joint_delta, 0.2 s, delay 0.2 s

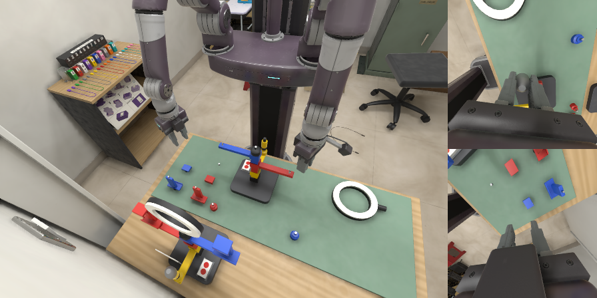R joints 0 41 8 111 0 21 -68, 434 -190 197, -1 0 -100, 93 -38 -1, 33. L joints 10 37 17 120 -13 4 -109, 372 249 165, 3 2 -100, 93 -37 2, 26. Torso joints 840. Base. Camera 809 228 765, -53 -33 -78, -41 90 -11

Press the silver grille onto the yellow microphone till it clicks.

R499526458524497490503500 L291282747479387488588474 T503 B500500500
